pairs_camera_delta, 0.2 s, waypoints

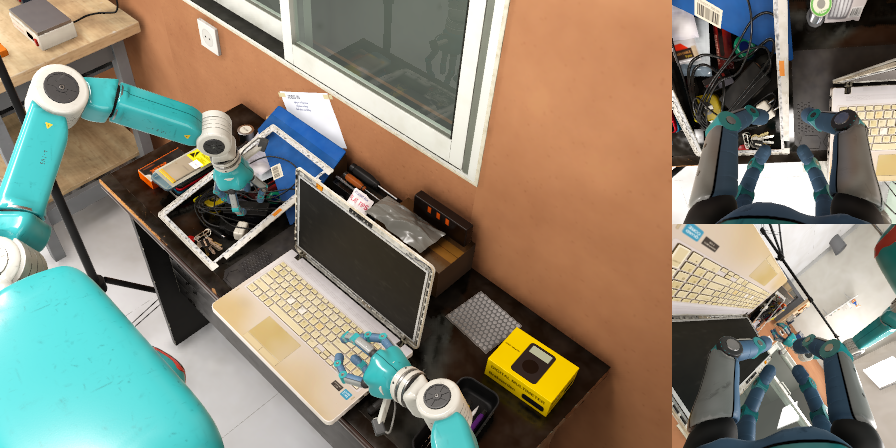R 25 211 1166, -62 -28 73, -33 -75 -57, 36, tips 0 -27 123, 22 0 122, 0 22 123, -22 0 122. L -200 -55 1517, 17 57 81, 98 -3 -18, 51, tips 0 33 123, 31 0 122, 0 -31 122, -31 0 122. Camera 1213, -2 -68 -73

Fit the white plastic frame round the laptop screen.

R: position x=+11 y=+30 z=+13 rotation rx=+7.1 ry=-4.5 rz=+3.3 grip=+4 thumb thumb_x=+0 thumb_y=+0 thumb_z=+0 index index_x=+3 index_y=+0 index_z=+1 middle middle_x=+0 middle_y=+4 middle_z=+1 ring ring_x=-3 ring_y=+0 ring_z=+1 | L: position x=+10 y=+17 z=+26 rotation rx=+0.1 ry=-0.9 rz=-1.9 grip=+4 thumb thumb_x=+0 thumb_y=+1 thumb_z=+0 index index_x=+4 index_y=+0 index_z=+1 middle middle_x=+0 middle_y=-4 middle_z=+1 ring ring_x=-4 ring_y=+0 ring_z=+1
